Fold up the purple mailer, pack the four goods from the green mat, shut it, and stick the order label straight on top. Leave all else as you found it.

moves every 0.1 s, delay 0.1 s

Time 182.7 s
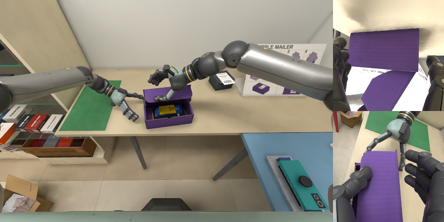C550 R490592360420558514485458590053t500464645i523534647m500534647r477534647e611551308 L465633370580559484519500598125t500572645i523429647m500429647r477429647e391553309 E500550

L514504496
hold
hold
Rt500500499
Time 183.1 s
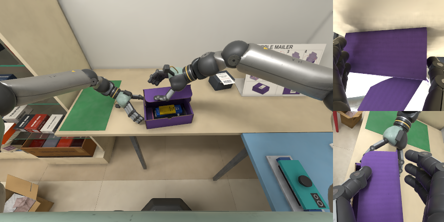C550 R490592360420558514485458590053t500463645i523534647m500534647r477534647e611551308 L469634369579559485519500598125t500572645i523429647m500429647r477429647e391554309 E500550

hold
hold
R501507498
R501515497501501500500
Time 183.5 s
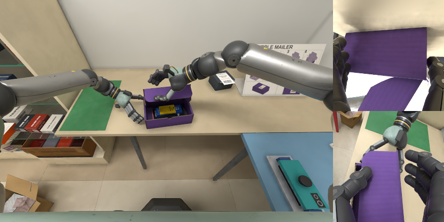C550 R490593360420558514485458590052t500465644i523534647m500534647r477534647e611551308 L469634369579559485519500598125t500572645i523429647m500429647r477429647e391554309 E500550

R501518497502501500500
R501518498503500500500t500499501
R500518500505500501500
R500519501508500501500t500499501
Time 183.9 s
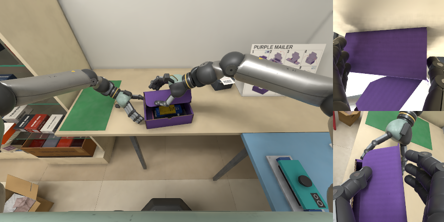C550 R490601360420557517486454588052t500464645i523534647m500534647r477534647e612556307 L468634369579559485519500598125t500572645i523429647m500429647r477429647e391554309 E500550

R501520500510500501500
R501521499511500502500
R501521497512500502500e507515492
R501521494512501502500
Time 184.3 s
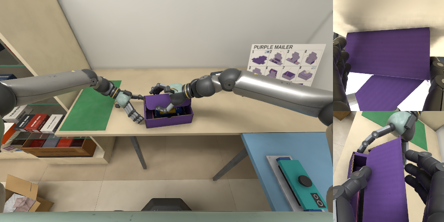C550 R490609359418552525487441580053t500464645i523534647m500534647r477534647e614562304 L468634369579559485519500598126t500573645i523429647m500429647r477429647e391554309 E500550

R502521493513501502500
R502520493513500502500
R502512496509500502500
R501505499
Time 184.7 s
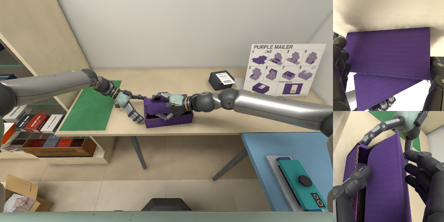C550 R490617357417545533488429569053t500463645i523534647m500534647r477535647e617569300 L468634369579559485519500598126t500573645i523429647m500429647r477429647e391554309 E500550

Rt500501500r500498499 Lt500500499
hold
Rt500502500r500497499
R500500500496500499500t500498500i500504500m500504500r500501500 Lt500499500
R500501501488500498500t500496500i500505500r500503500
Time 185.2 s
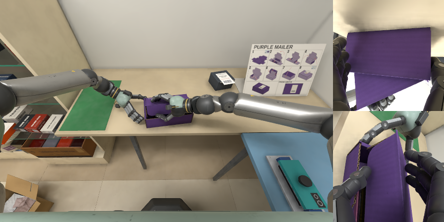C550 R490617357417545533489429569053t500463645i523534647m500534647r477535646e617569300 L469634369579559485519500598126t500574644i523429647m500429647r477429647e391554309 E500550

R499503502481500497500t500496500 Lt500498501
R499505503478500496500t500497500r500501500e484489516
R500505500479501496500e485488515
R501505494483501497500 Lt500498501
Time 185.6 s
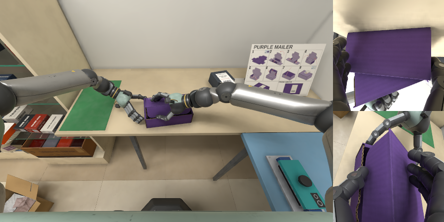C550 R490619358419556519486451586063t500457645i523538647m500538647r477542646e612565305 L468634369579559485519500598126t500573644i523429647m500429647r477429647e391555309 E500550

R502506488487500498500t500503499i500498499m500498499r500498500
R503505483490500498500t500506499i500497499m500496499r500496500
R504506480491500498500r500496500 Lt500500501
R503507481492499499500t500500501i500502500m500503500r500494500 Lt500501500
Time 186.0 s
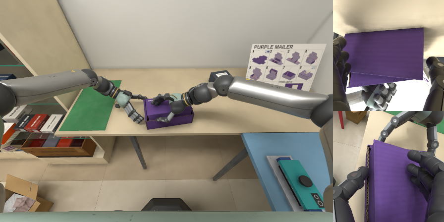C550 R491621352421561509485467593057t500461644i523536646m500535646r477543646e612564306 L469634369579559485519500598125t500572645i523429647m500429647r477429647e391554309 E500550

R502508486494499499500r500493500 L499498501
R501508492r500493500 L495496504
R501507496498500500500t500499500r500493500 L493494505
L493494505
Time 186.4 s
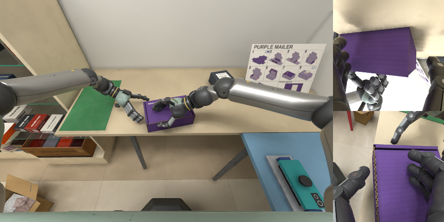C550 R492623348422562505484473595061t500460645i523538646m500538646r477541646e612565305 L467633371580559485519500598126t500573645i523429647m500429647r477429647e392554309 E500550

Rr500493500 L494495504
Rr500492500 L497497502
hold
Rr500491500
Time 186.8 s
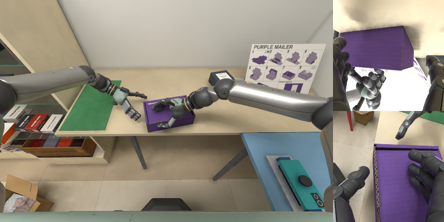C550 R492624348421562505485473595061t500460645i523538646m500539646r477541646e613566305 L465631372579559485519500598126t500573645i523429647m500429647r477429647e392553310 E500550

hold
R501502498r500491500 L500497499
R501497498r500490500e498492502 L500492499e503492502
R500488498e497484502 L500485499e503485502
R500478498e498479502 L501478499e503480502
